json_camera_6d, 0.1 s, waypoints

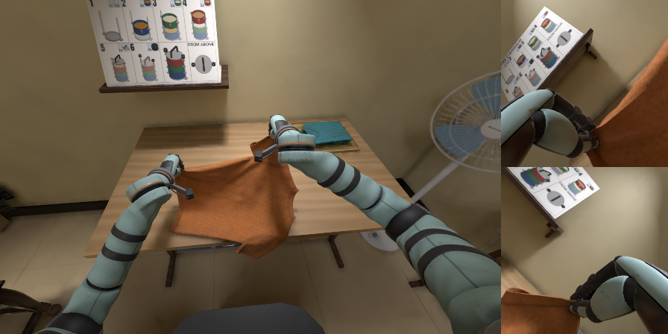R 69 -105 589, -6 15 99, -7 -99 14, 0, tips 14 33 105, 18 41 105, 4 40 106. L -231 8 620, -5 23 97, 7 97 -23, 0, tips 12 -32 105, 19 -43 106, 2 -42 106. Base. Head -5 42. Camera 1415, 1 -68 -73
{"right": {"position": [0.069, -0.105, 0.589], "rotation": [-0.996, 0.057, -0.065, -0.065, -0.987, 0.144], "gripper": 0.000, "thumb": [0.014, 0.033, 0.105], "index": [0.018, 0.041, 0.105], "middle": [0.004, 0.040, 0.106]}, "left": {"position": [-0.231, 0.008, 0.620], "rotation": [0.996, -0.057, 0.067, 0.071, 0.971, -0.227], "gripper": 0.000, "thumb": [0.012, -0.032, 0.105], "index": [0.019, -0.043, 0.106], "middle": [0.002, -0.042, 0.106]}, "base": [0.000, 0.000, 0.000], "head": [-0.088, 0.733]}

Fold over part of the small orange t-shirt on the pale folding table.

{"right": {"position": [0.066, -0.107, 0.624], "rotation": [-0.996, 0.057, -0.065, -0.066, -0.987, 0.144], "gripper": 0.000, "thumb": [0.014, 0.045, 0.100], "index": [0.017, 0.035, 0.103], "middle": [0.004, 0.034, 0.103]}, "left": {"position": [-0.233, 0.009, 0.643], "rotation": [0.996, -0.057, 0.067, 0.071, 0.972, -0.225], "gripper": 0.000, "thumb": [0.015, -0.053, 0.096], "index": [0.016, -0.027, 0.098], "middle": [0.004, -0.034, 0.101]}, "base": [0.000, 0.000, 0.000], "head": [-0.083, 0.724]}
